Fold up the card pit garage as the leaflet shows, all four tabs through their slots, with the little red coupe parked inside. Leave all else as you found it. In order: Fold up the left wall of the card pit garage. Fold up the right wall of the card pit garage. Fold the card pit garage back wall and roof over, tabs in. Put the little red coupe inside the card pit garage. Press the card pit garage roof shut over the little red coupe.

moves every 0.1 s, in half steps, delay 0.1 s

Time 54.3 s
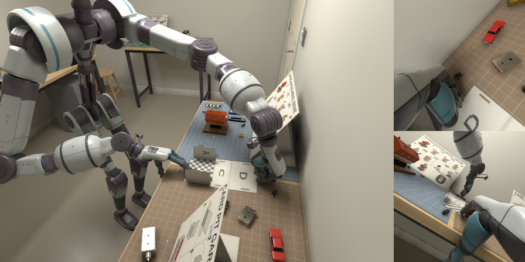C535 R468675425543589486586455475119t521486652i530630653m506630655e310643409 L555667406465591522423458548000t530446600i526441653m508446593e505576506

hold
hold
hold
L493508500
L492508501502502501500i500503499
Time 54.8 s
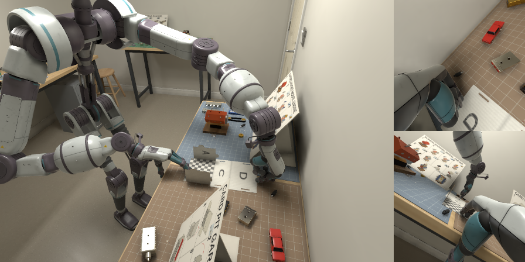C535 R468675425543589486586455475119t521486652i530630653m506631654e310643409 L554667406465591522423459548000t530446600i526439654m508446593e506575507

L492506501
Ri501499501m501493502
L493508500i501505498
Li501506498
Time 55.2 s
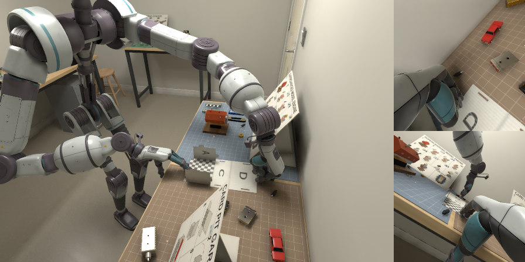C535 R468675425543589486586455475119t521486652i530630653m506631654e310643409 L554666406465591522423459549000t530446600i525437655m508446593e506575508

Ri500499500 Li501507498
Li501505499
Li501508497
Rm500493502 L493504500
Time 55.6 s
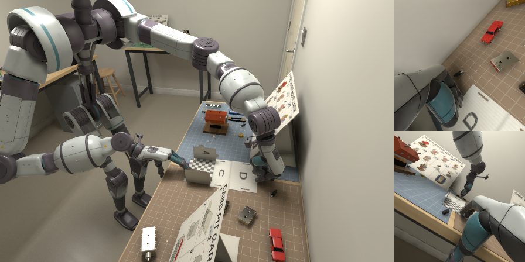C535 R468675425543589486585455475119t521486652i530630653m506630654e310643409 L554666406465591522423459549000t530446600i525437655m508446593e506575508

Ri500498500 L493500500
Ri500496501 L493494500
Ri499495501 L493488500i502512496
Ri499492502 L490480500i502513496
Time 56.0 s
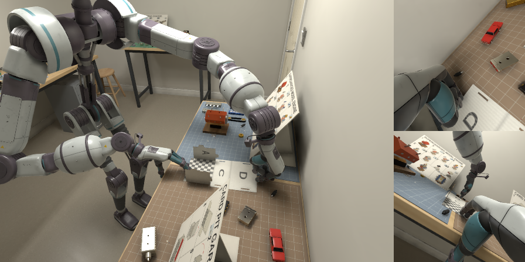C535 R468675425544589486585454475119t521486652i530628653m506630655e310643410 L553665406465591522423459549000t530446600i525436655m508446593e507575509

Ri499491503m500494501 L487474500i502510497
Ri499490503 L483466502i502512496
Rm500496501 L479462502e516474519
Ri500492502 L475462504i502512496e516472519
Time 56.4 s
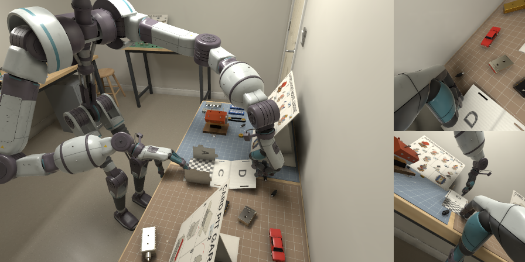C535 R469674425544589487585454475119t521486652i529625655m506628655e310643409 L552658407466591522423459549000t530446600i526439654m508446593e509572511

L472468504
Ri501492502m500497501 L475478504
Rm500498500 L486486502i500500501
Ri500491502 Li499497501
